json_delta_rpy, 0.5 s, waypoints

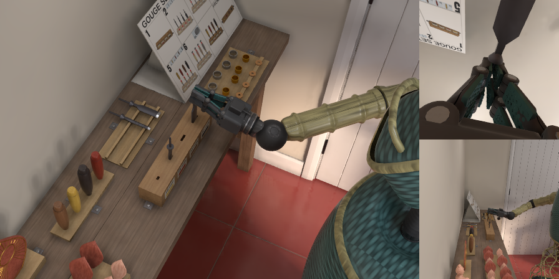R 741 -119 170, 91 37 21, -38 93 0, 5. Base. Camera -61 630 1497, 41 -41 -81, -68 -74 3

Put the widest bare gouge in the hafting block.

{"arm": {"position": {"x": -0.2, "y": 0.1, "z": -12.3}, "rotation": {"roll": 0.3, "pitch": 0.1, "yaw": 0.0}, "grip": 0.00}}
